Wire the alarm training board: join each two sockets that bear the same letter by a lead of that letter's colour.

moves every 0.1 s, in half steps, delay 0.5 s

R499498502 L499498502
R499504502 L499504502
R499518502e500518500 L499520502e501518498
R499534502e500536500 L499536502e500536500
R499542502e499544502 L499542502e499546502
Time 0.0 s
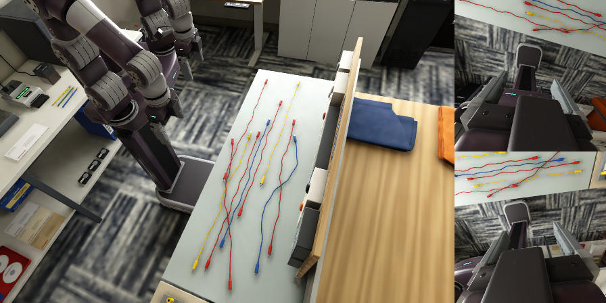C557 R441647373500600500468500405094e391556405 L454648441500600500468500405094e421556489

R499538502e497544501 L499536502e498544504
R499526502e497532501 L499524502e498530504
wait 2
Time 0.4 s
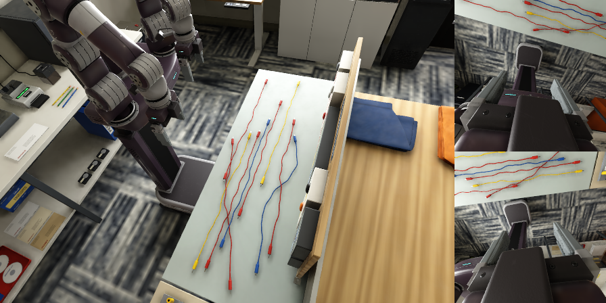C557 R441650373500600500468500405094e392557404 L454651441500600500468500405094e421557489

hold
hold
R521522494496500494460 L521520494494500495460
R541546489492502485460 L543540490488498492460
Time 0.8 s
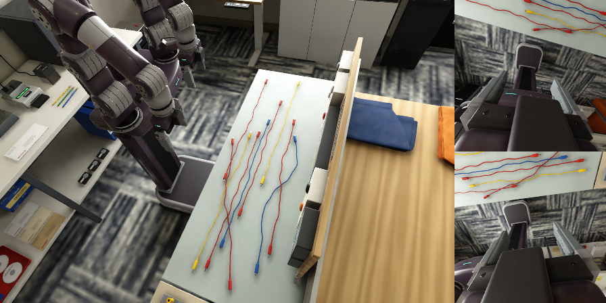C557 R441657373500600500468500405094e391566405 L454658441500600500468500405094e421566489

R555564487488502479460 L561554490484498488460
R562570488487504476469 L571560492483496485465
R564574491487504472500 L578564500481496480500
R563576493484504468500 L582568509481496475500
